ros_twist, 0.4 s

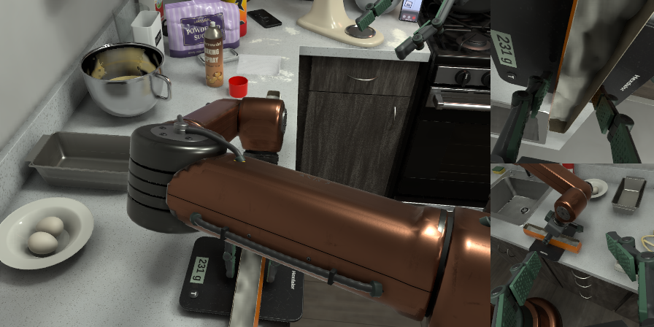R 509 -123 387, 20 80 -57, 98 -18 8, 96. L 463 211 50, -38 41 -83, -73 -69 0, 60. Camera 53 567 739, 60 -49 -64, -63 -78 1

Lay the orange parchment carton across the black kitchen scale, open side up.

right_twist: {linear: {x: 0.000, y: 0.000, z: 0.000}, angular: {x: 0.00, y: 0.00, z: 0.00}}
right_gripper: {position: 0.096}
left_twist: {linear: {x: 0.019, y: -0.021, z: 0.092}, angular: {x: -0.01, y: -0.01, z: 0.00}}
left_gripper: {position: 0.110}
